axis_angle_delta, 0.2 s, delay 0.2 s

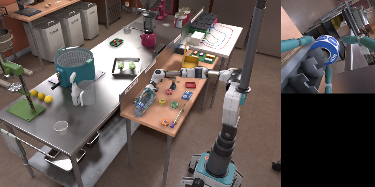R 676 95 87, -2 97 -26, 86 15 48, 76, tips 0 -44 199, 36 21 199, -42 25 199. Base. Camera -4 1309 1318, 38 -68 -63, -87 -49 1

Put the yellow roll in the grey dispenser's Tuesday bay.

position: -0.2 -0.5 5.6; rotation: -0.97 0.14 -0.19 8.3; gripper: 4.6; thumb: 0.0 1.4 -0.2; index: -1.6 -0.9 -0.3; middle: 1.7 -1.1 -0.2
base: 0.0 0.0 0.0
